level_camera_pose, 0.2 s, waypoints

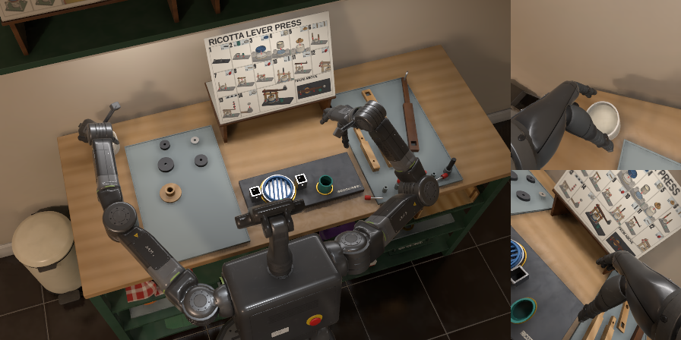R 275 1527 1059, 0 100 0, -57 0 82, 96, tips 15 -12 123, 21 106 124, 4 106 125, -13 107 122, -28 104 102. L -508 1620 1110, 18 94 29, 86 -1 -50, 96, tips 15 12 123, 24 -103 125, 6 -106 126, -10 -41 66, -21 -39 59. Base. Camera 1708, 1 86 51, 100 -1 0
R569882515500600500443500582096t500500500i500500500m500500500r500500500l500500500 L373905528518594529586499450096t500500500i500500500m500500500r500500500l500500500 B500500500

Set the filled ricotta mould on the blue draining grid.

L373905527i500498499m500501500
